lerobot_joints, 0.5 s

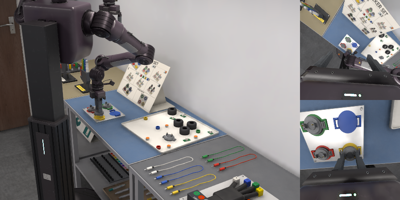R joints 49 26 -100 104 -70 -42 19, 260 -57 61, 0 0 -100, -58 -82 0, 33. L joints 152 -5 -130 95 -36 58 -164, 440 -49 501, 0 0 -100, 0 -100 0, 110. Torso joints 856. Base. Camera -1491 -1171 971, 84 38 -38, 41 -91 0
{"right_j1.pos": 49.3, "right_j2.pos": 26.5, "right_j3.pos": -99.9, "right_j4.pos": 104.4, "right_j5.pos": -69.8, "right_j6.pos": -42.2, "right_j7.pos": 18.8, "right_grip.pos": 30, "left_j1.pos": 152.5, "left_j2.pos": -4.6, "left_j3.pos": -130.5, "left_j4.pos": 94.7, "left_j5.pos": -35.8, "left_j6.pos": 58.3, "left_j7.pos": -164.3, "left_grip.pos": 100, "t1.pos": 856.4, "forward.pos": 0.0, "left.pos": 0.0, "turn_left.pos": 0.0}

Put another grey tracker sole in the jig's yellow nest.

{"right_j1.pos": 48.4, "right_j2.pos": 26.3, "right_j3.pos": -100.7, "right_j4.pos": 102.4, "right_j5.pos": -67.1, "right_j6.pos": -42.5, "right_j7.pos": 16.3, "right_grip.pos": 1, "left_j1.pos": 152.5, "left_j2.pos": -4.6, "left_j3.pos": -130.4, "left_j4.pos": 94.8, "left_j5.pos": -35.8, "left_j6.pos": 58.3, "left_j7.pos": -164.3, "left_grip.pos": 100, "t1.pos": 856.4, "forward.pos": 0.0, "left.pos": -0.1, "turn_left.pos": 0.0}
